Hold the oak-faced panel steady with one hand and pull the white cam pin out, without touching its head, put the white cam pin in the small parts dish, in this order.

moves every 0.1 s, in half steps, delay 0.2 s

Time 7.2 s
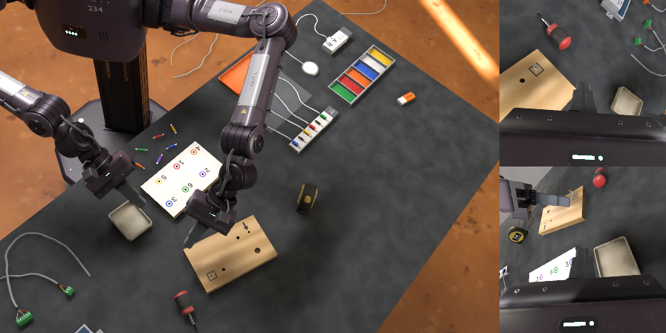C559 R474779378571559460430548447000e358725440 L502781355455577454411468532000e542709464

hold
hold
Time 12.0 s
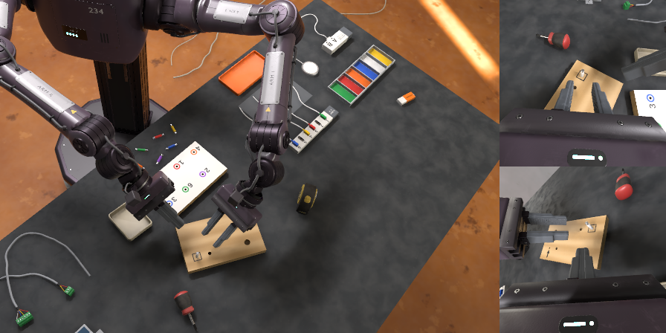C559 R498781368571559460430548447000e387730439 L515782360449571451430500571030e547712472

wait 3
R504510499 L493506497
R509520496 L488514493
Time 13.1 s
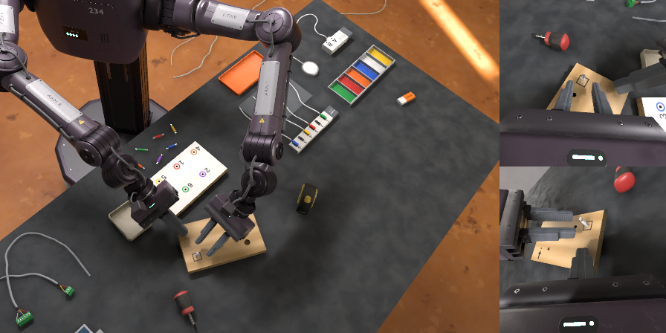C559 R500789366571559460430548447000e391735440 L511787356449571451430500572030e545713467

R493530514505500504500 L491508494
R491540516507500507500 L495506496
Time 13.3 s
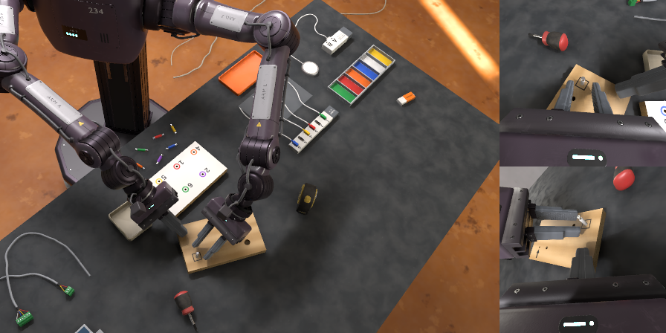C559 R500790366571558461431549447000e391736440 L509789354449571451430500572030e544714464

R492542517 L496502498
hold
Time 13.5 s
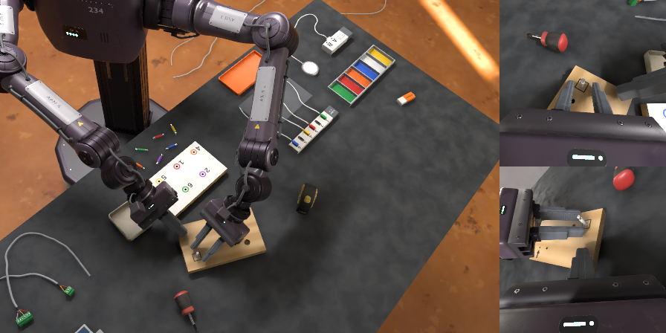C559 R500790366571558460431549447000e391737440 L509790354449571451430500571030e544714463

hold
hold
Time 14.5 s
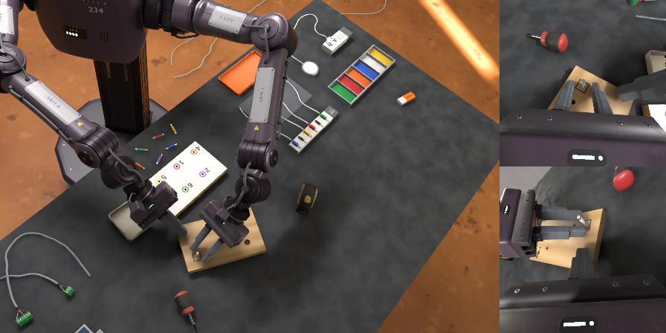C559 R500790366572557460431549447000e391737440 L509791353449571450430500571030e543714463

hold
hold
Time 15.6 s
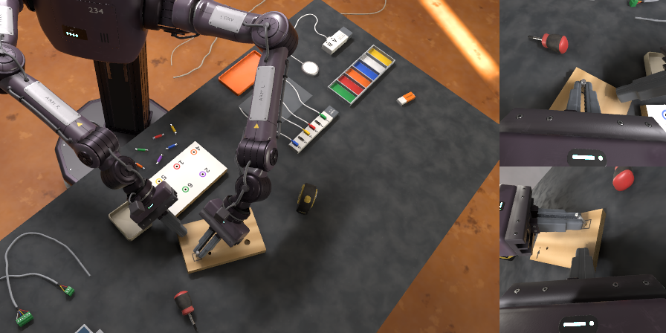C559 R500790366572557460431549447000e390737439 L509786353450571450430500572006e543713464

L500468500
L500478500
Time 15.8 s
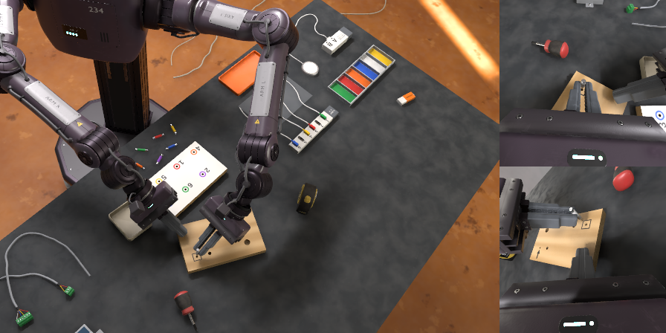C559 R500790366572557460431549447000e390737439 L509783353449570450430500571007e543712465

L498492501
hold
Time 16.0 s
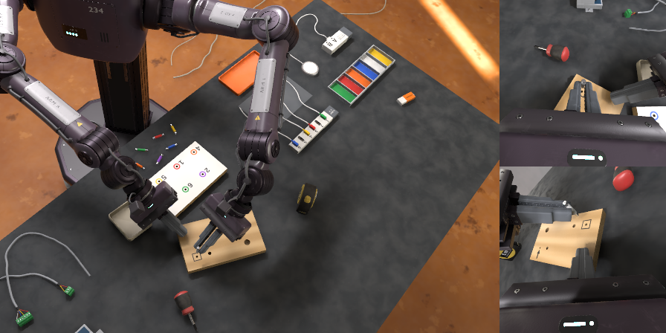C559 R500790366572557460431549447000e390737439 L509781353449571450430500571006e543711465

hold
R495506511506498508500e515488504 L493498504492508488500
R495472503503498505500e508474504 L487496506485516477500
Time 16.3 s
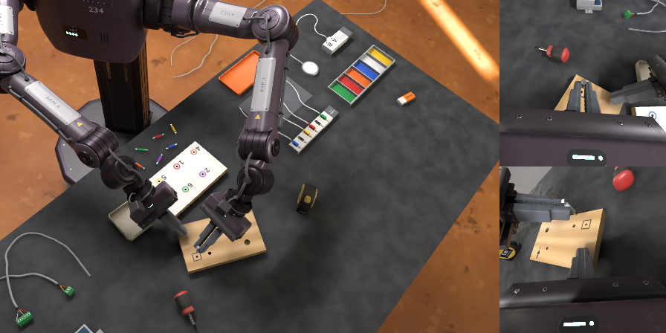C559 R500790366572557460431549447000e390737439 L509780353449571450430500571006e543711465

R481440503501500502500e487464499 L478494510478524467500e482466502
R458424509e459456496 L469490515472530458500
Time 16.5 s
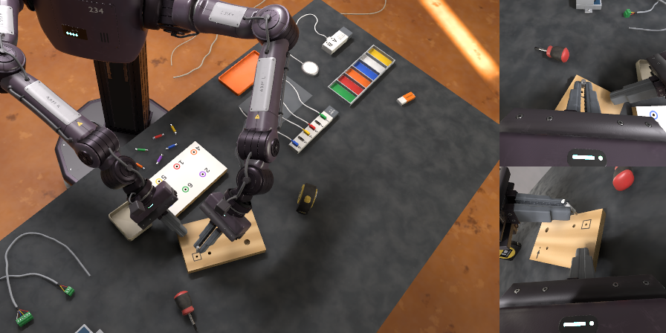C559 R500789366571559461430548447000e390734440 L508781353452571450433507574006e542709466

R431436515e432460495 L463488520472532454500
R413446517e412466498 L461494521475532454500
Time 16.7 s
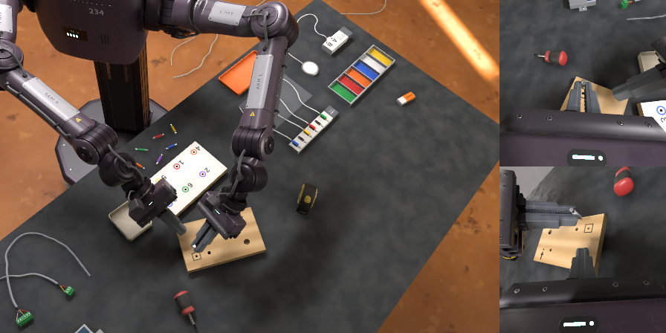C559 R497782366571558460430548447000e384729439 L506780354456573448443523579006e540704467

R406454517e408470503 L460498519477532455500
R404462518e408474510 L458498520479532454500e479476497
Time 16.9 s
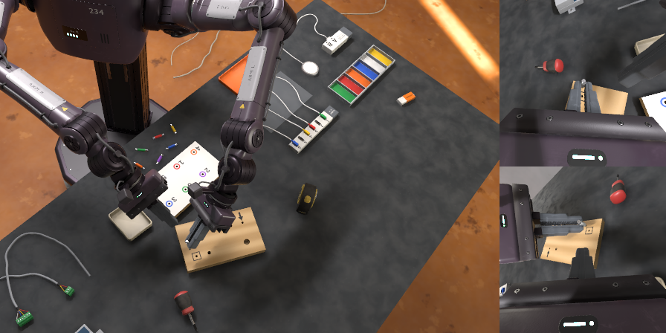C559 R489775368570559460430548447000e374725439 L501779356463575445459540582006e537699468

R402466519e410478516 L456498524481534453500e489490495
R402468519e412484522 L454498525482534452500e487492492
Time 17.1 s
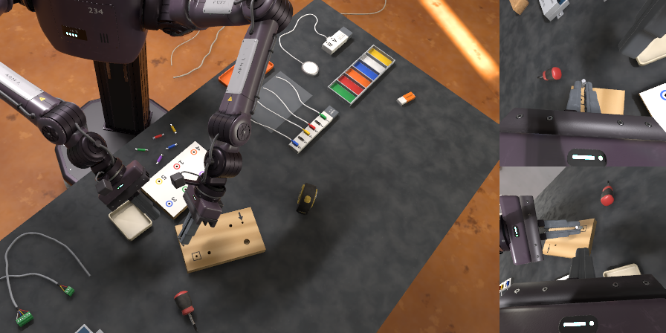C559 R478770369570559460430548447000e363722440 L497779358469576443478553582006e535695468

R401470520e415488527 L454500525485534452500e486494486
R400472519e418490532 L453502526487534451500e487500480
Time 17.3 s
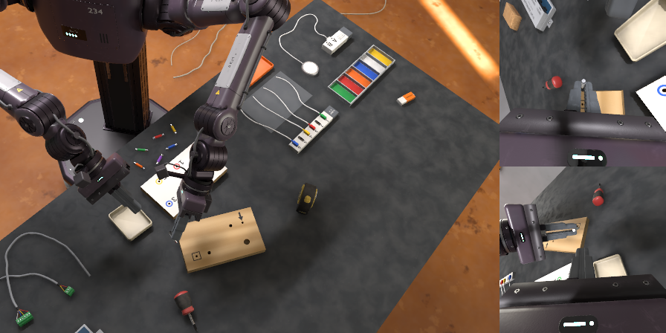C559 R468767371570559460430548447000e353719442 L492779360475577441499561579006e534694468

R403474516e425492535 L453504526487534451500e483504475
R410476516500498500540e433496537 L454506525490534452500e479504468
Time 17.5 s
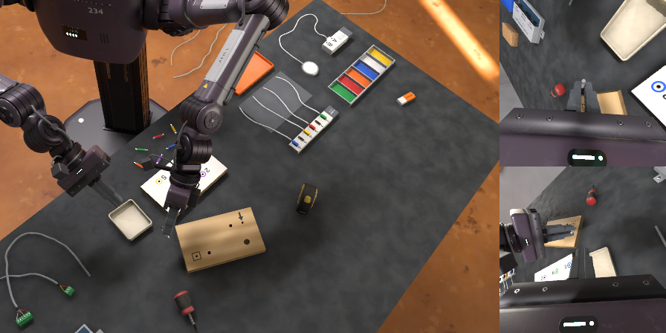C559 R457763373570559460430548447000e343718446 L487779363482577439521563575006e533694466

R425482514500498500540e446500531 L456508524493534450500e476506463
R444486510500500500540e463500524 L459510525495534448500e472508458
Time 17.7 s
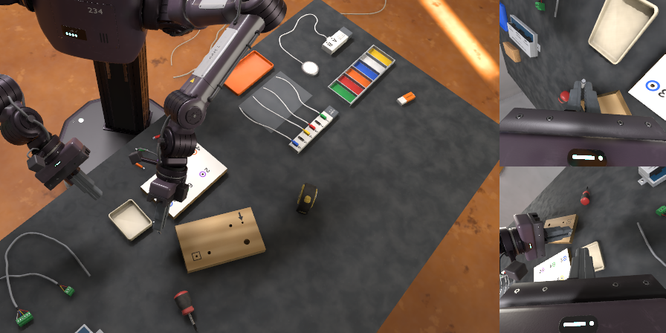C559 R446761375571559460430548447000e335717450 L482780366489577438543561567006e531694464

R471496507500500500540 L462512523496534450500e469510456
R491500504500500500540 L464514522498534451500e465512454
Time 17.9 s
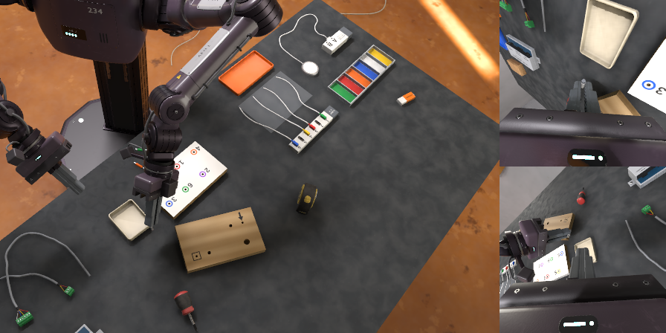C559 R439759376571558460430548447000e330717454 L477781368496577437562552559006e528695460

R499500503500500500539 L468516521500532450500e462518451
L472518519500532450500e460522450
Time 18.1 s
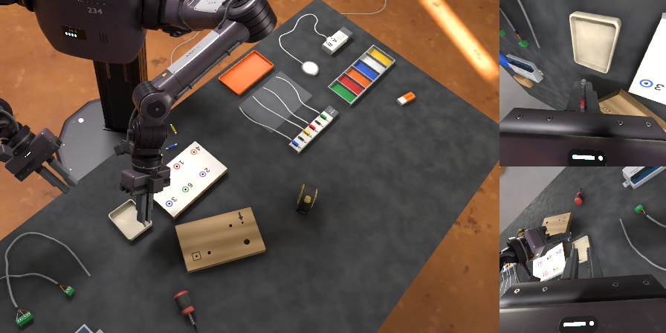C559 R436758376571558460430548447028e329717454 L473782371502577436578539549006e525696455

L477520515502530456500e459520455
L481524515505524463500e466528460
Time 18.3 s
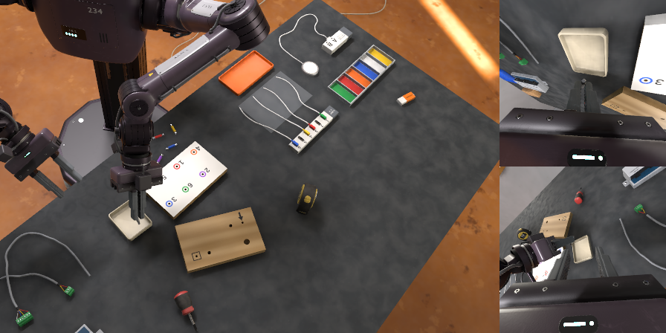C559 R436758376571558460430548447057e329717454 L470784373509576436590522538006e520699450

L486530512503512479500e480538463
L491536508e490538471
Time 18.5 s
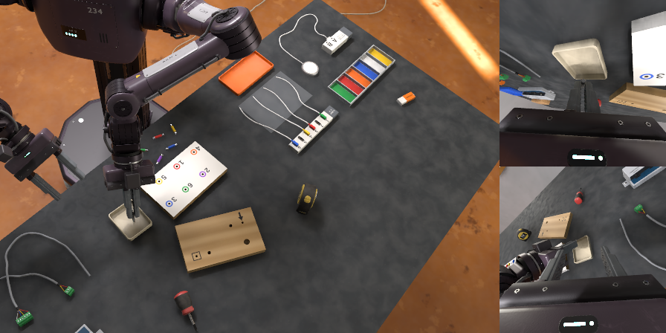C559 R436758376571558460430548447060e329717454 L468786374514575435596506528006e517701446

L495528503e495526482
L498516504e499516491
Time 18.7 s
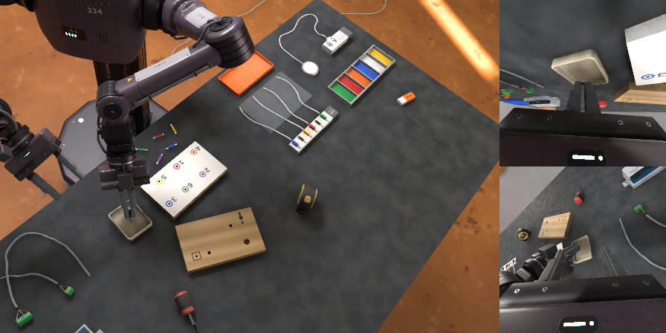C559 R436758376571558460430548447060e329717454 L466790375517575436597500525006e516705442

L499504503
hold
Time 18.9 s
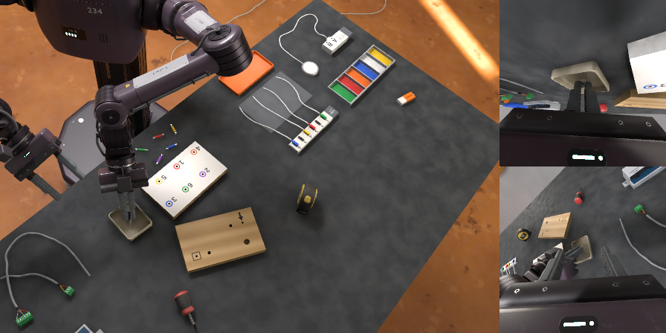C559 R436758376571558460430548447060e329717454 L466793375517575435597500525006e516707442

hold
hold
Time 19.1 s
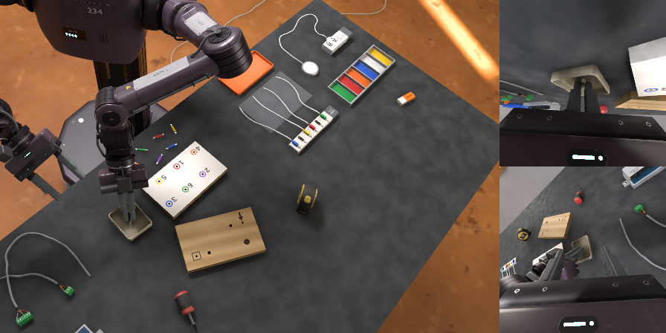C559 R436758376571558460430548447060e329717454 L466794375516575435597500525006e516707442

hold
hold
R501500502
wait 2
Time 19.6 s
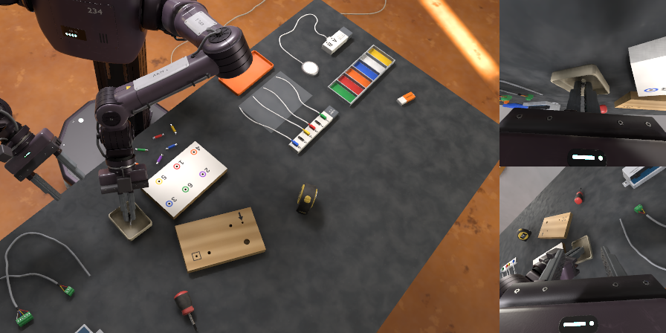C559 R436758376571558460430548447060e330717454 L466794375516575435597500525006e516707442

R499498503
hold
L499500503500502500516
hold
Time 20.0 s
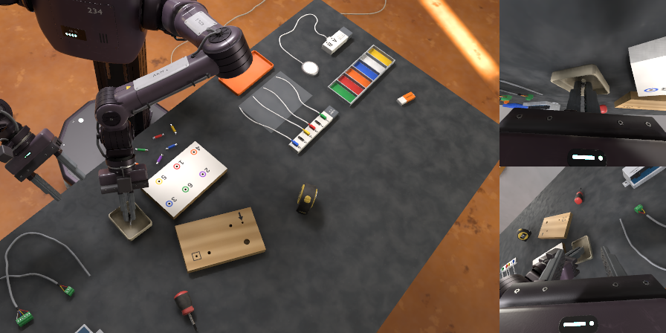C559 R437758376571558460430548447060e330717454 L466794375516575435597500525006e516707442

hold
hold
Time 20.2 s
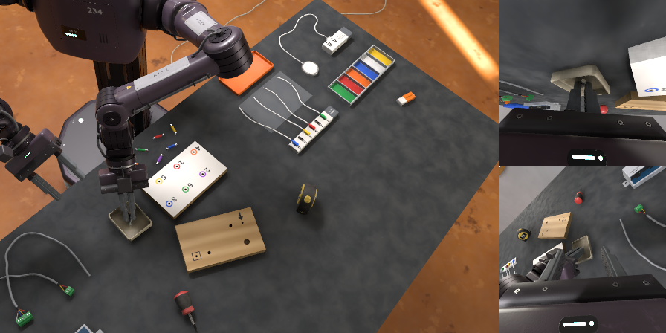C559 R437758376571558460430548447060e330717454 L466794375516575435597500524006e516707442

hold
hold
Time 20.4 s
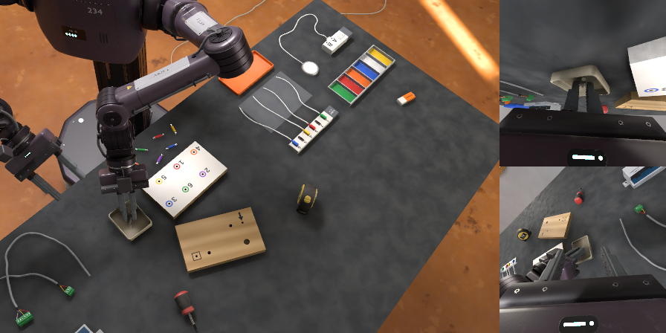C559 R437758376571558460430548447060e330717454 L466794375516575435597500524022e516707442

L499494503
L499474506
L497450509499500498538
